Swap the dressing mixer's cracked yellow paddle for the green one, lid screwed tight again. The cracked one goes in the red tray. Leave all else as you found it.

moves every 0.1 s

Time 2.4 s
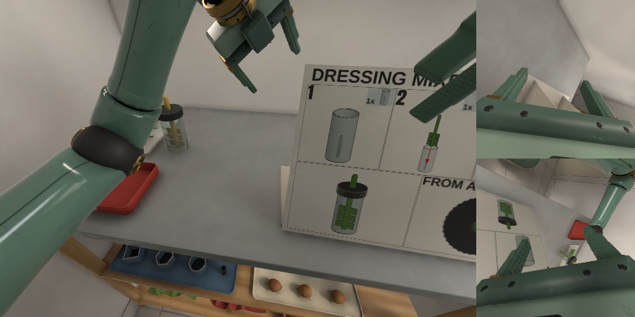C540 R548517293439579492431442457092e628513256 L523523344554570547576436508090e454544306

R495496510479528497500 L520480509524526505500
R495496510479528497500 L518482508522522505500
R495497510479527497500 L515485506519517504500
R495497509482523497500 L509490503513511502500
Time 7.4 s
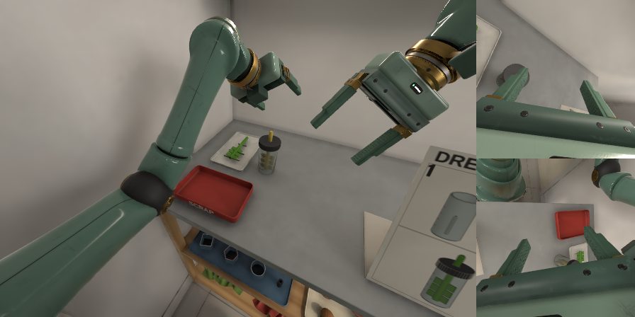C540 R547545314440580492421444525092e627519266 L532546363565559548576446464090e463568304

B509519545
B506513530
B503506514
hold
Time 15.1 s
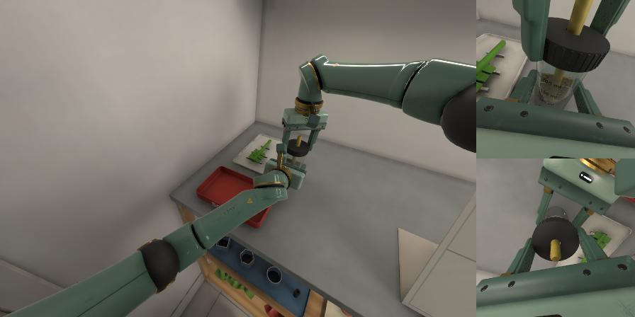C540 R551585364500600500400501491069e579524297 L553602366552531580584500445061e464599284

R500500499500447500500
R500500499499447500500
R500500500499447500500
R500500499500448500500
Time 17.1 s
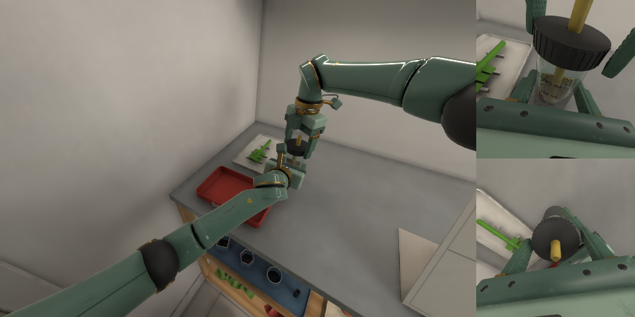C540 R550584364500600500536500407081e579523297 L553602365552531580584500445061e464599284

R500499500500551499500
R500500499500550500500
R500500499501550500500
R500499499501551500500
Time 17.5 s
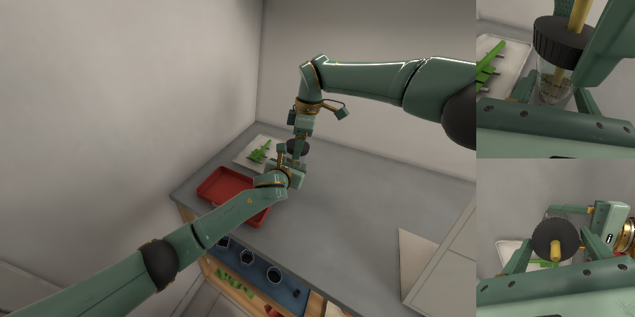C540 R551585364500600500471500404081e579523297 L553602365552531580584500445061e464599284

R500499499500551500500
R500499499500551500500
R500500499500551500500
R500499499500551500500
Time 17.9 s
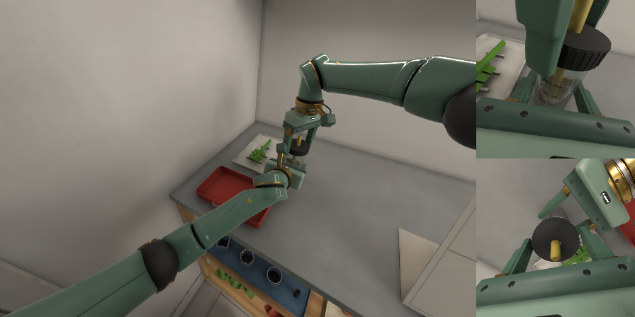C540 R551584364500600500408500460081e579523297 L553602365552531580584500445061e464599284

R500499499500550500500
R499499500500550499500
R499500500500551499500
R500500499500551500500
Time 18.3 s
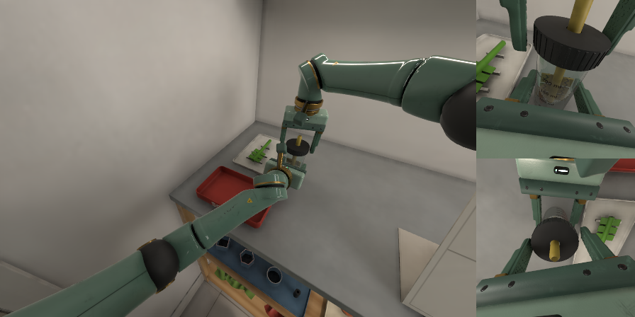C540 R550584364501600500406500534081e578523297 L553602365552531580584500445061e464599284

R501499499500551500500
R500499499500551500500
R499499499500550500500
R500499499500550500500
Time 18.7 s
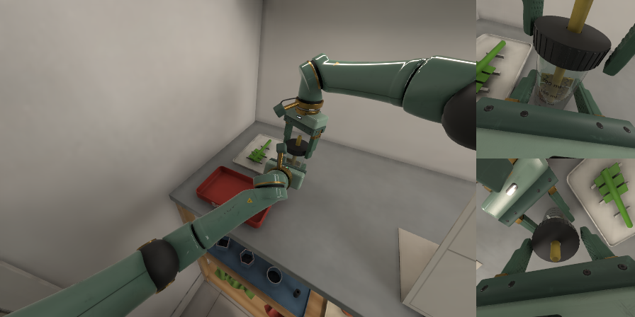C540 R551584364500600500456500590081e579523297 L553602365552531580584500445061e464599284

R500499499500547499500
R500500499500530499500
R500500500500511500500
R500499500
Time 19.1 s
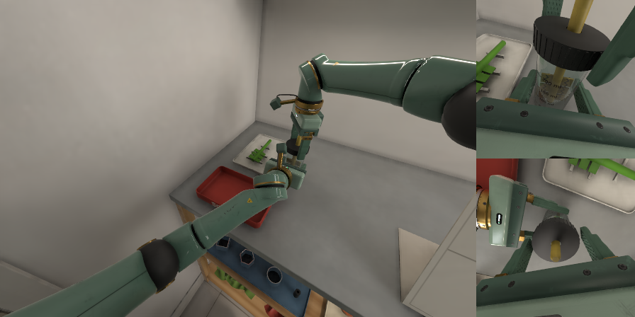C540 R551584364500600500500500600081e579523297 L553602365552531580584500445061e464599284

R500499499500499500460
R500499499500499500460
R500499499500500500460
R500499499500500500490
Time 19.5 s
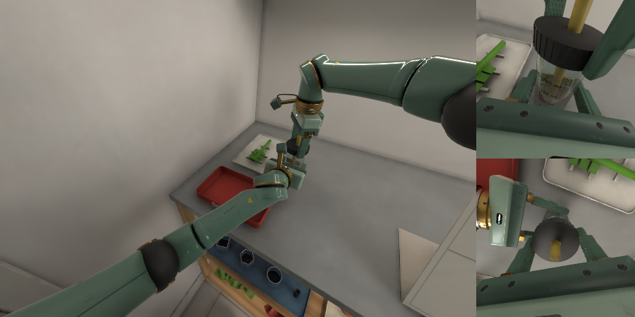C540 R551584364500600500500500600069e579523297 L553602365552531580584500445061e464599284

R500499499500497500490
R500499499500479500490
R500499499500460500500
R500499499500451500500
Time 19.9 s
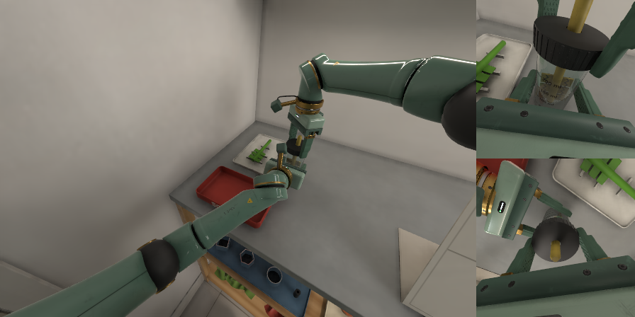C540 R551584364500600500470500595069e579523297 L553602365552531580584500445061e464599284

R500499500500449500500
R500499500500449500500
R500499499500449501500
R500499499500449501500
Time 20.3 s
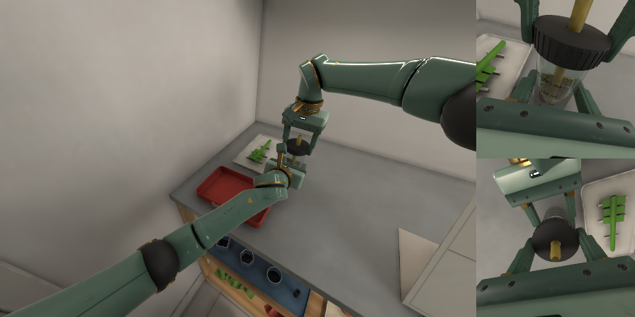C540 R551584364500600500412500548069e579523297 L553602365552531580584500445061e464599284

R499499499500449500500
R499499499500449500500
R499499499500449501500
R500499500500449501500
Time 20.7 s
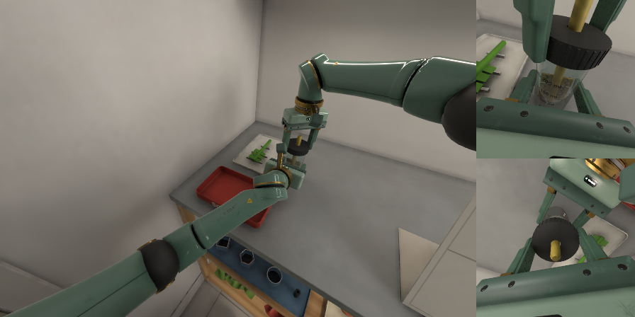C540 R551584364501600500403501474069e579523297 L553602365552531580584500445061e464599284

R500499500500449501500
R500499499500449500500
R500499499500449500500
R499499499500449501500
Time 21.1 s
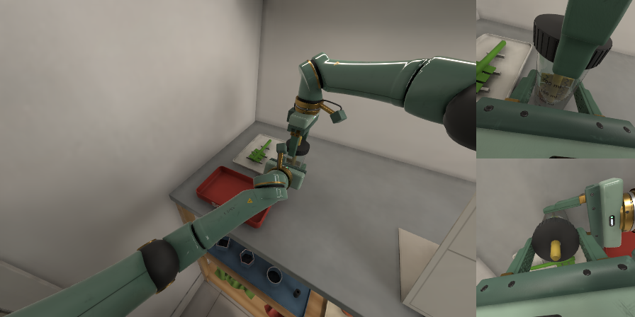C540 R551584364501600501448501415069e579523297 L553602365552531580584500445061e464599284

R499499499499449501500
R499499499499449500500
R499499499500449500500
R500499499500449501500
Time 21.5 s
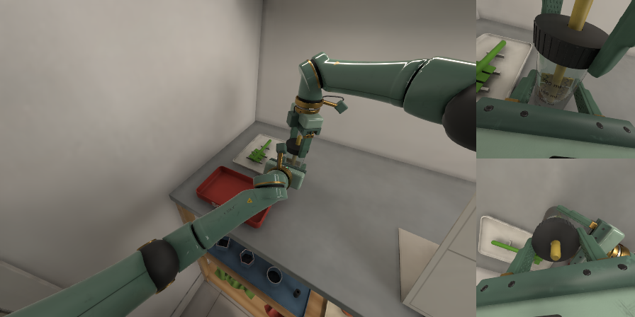C540 R551584364501600501521501402069e580523297 L553602365552531580584500445061e464599284

R500499499499449501500
R500499499499449500500
R499499499500453500500
R499500499500470500500
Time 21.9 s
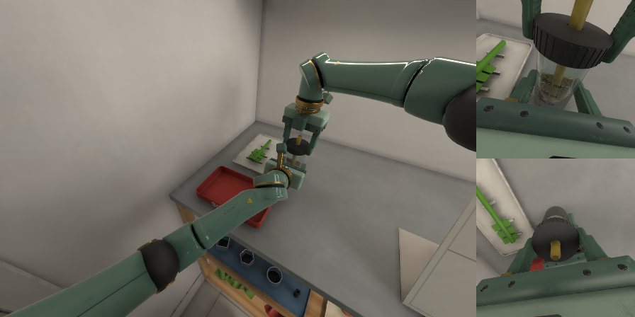C540 R551584364500600501577500436069e580523297 L553602365552531580584500445061e464599284

R500500499
hold
hold
R500500499500500500512
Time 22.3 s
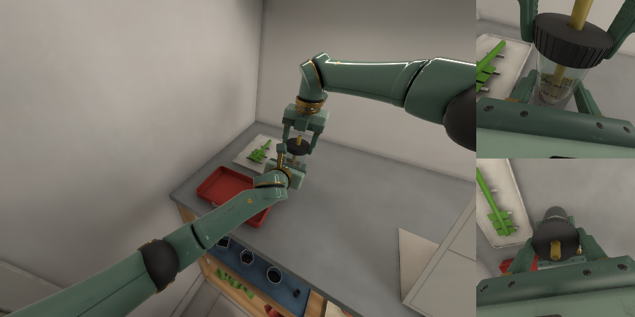C540 R551584364500600501587500450069e580524297 L553602365552531580584500445061e464599284

hold
hold
hold
R500499499500511500500
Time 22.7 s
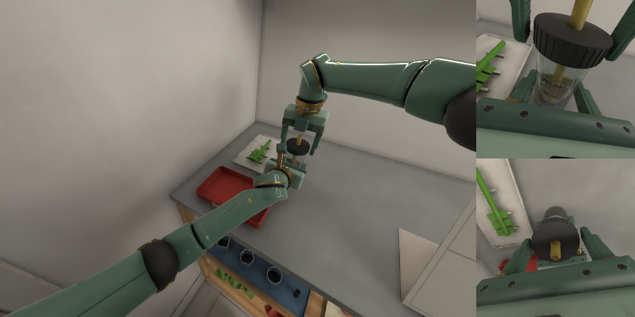C540 R551584364500600501586500449081e580524297 L553602365552531580584500445061e464599284

R500499499500532500500
R500499500500546500500
R500499500500550500500e496496500
R499499499500551500500
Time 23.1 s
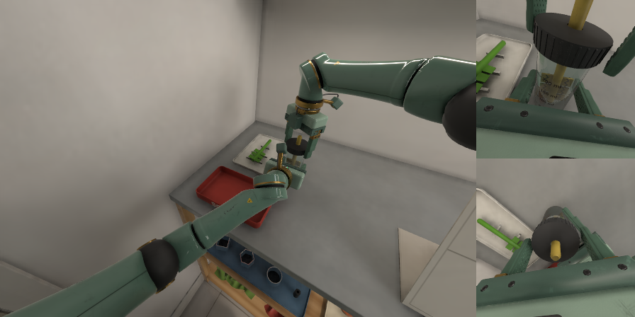C540 R551584364500600500536500407081e579523297 L553602365552531580584500445061e464599284

R500499499500551500500
R500500499500551500500
R500499500500551500500
R500499500500550499500
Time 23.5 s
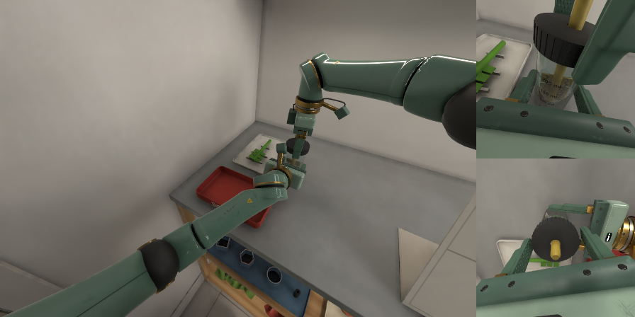C540 R551584364500600500461500408081e579523297 L553602365552531580584500445061e464599284

R500499499500550499500
R500500499500551500500
R500499499501551500500
R500499499501551500500
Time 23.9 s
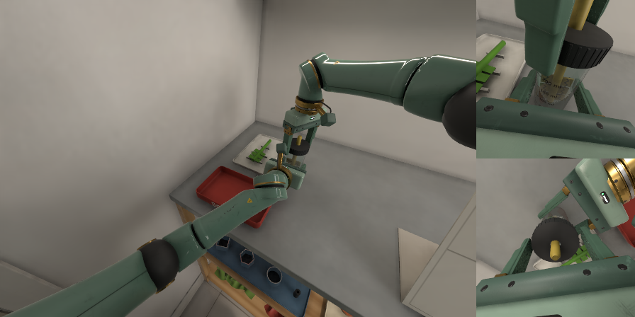C540 R551584364500600500413500451081e579523297 L553602365552531580584500445061e464599284

R500499499500551500500
R500500499500551500500
R500500500500551500500
R500499500500550500500
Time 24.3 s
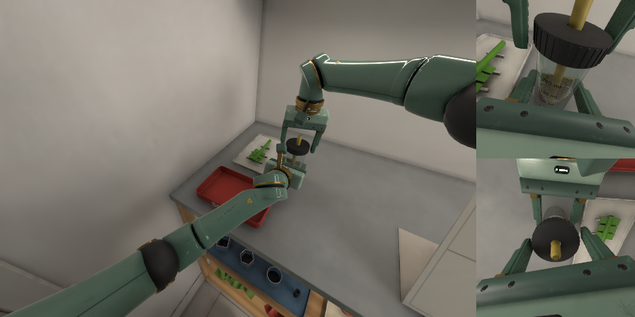C540 R551584364500600501406500534081e579523297 L553602365552531580584500445061e464599284

R499499499500550500500
R500499499500551499500
R500499499500551499500
R500499499500551500500
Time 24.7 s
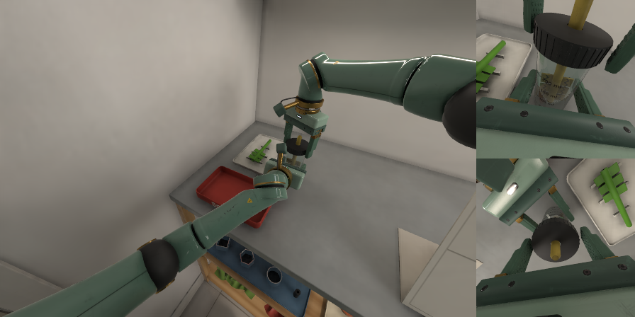C540 R551584364501600500456500590081e579522297 L553602365552531580584500445061e464599284

R500499499500551500500
R500499499500539500500
R499500499500519500500
hold
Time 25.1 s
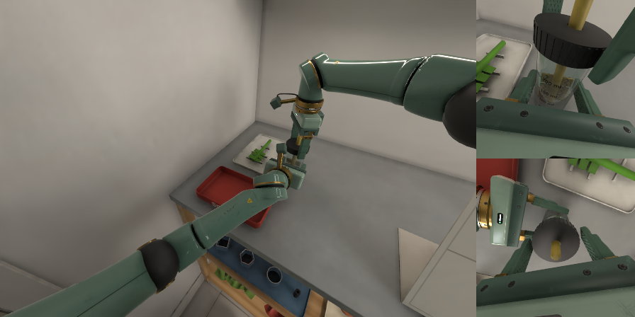C540 R551584364500600500500500600081e579522297 L553602365552531580584500445061e464599284

hold
R500499500500499500460
R500499500500499500460
R500499499500500500460
R500499499500500500490
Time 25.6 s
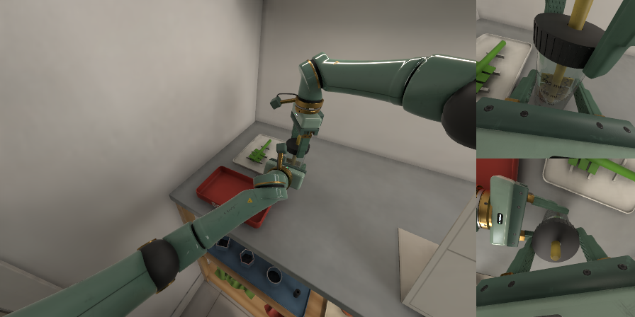C540 R551584364500600500500500600069e578523297 L553602365552531580584500445061e464599284

R500499499500489500490
R500499499500468500490
R500499499500454500500
R500498499500450500500
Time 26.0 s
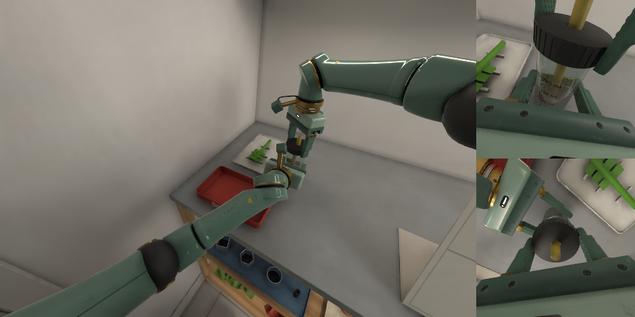C540 R551584364500600500460500592069e579523297 L553602365552531580584500445061e464599284

R500498500500449500500
R500498500500449500500
R500498499500449500500
R500498499500449500500
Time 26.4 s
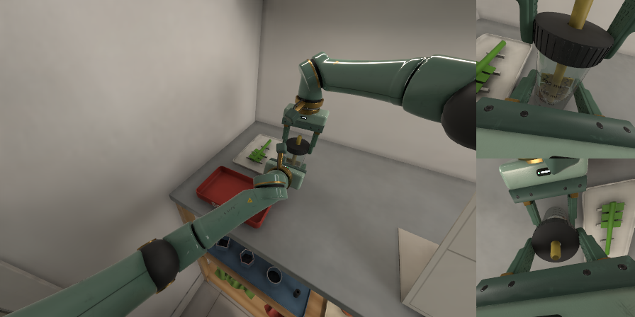C540 R551584364501600500408501539069e579523297 L553602366552531580584500445061e464599284

R500498499500449501500
R500498500500449501500
R500498500500449500500
R499498499500449500500
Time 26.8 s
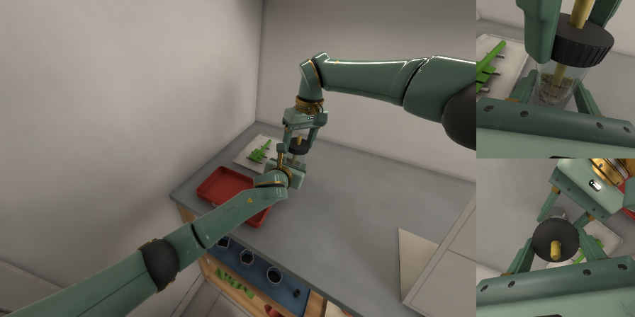C540 R551584364501600500406501465069e579523297 L553602366552531580584500445061e464599284

R499498499500449501500
R500497499500449501500
R500497499500449501500
R499498499500450500500
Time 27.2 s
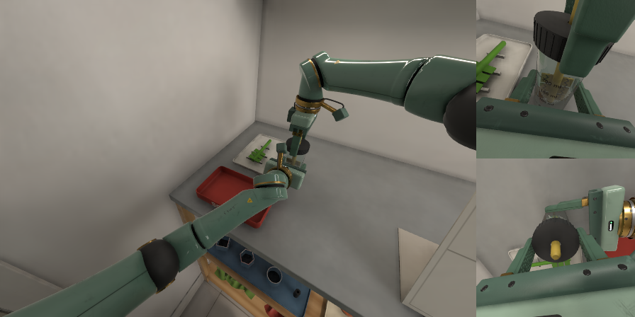C540 R551583364500600500457501410069e579523297 L553602365552531580584500445061e464599284

R499498499500450500500
R499498499500449500500
R500497499499449501500
R500497499499449501500
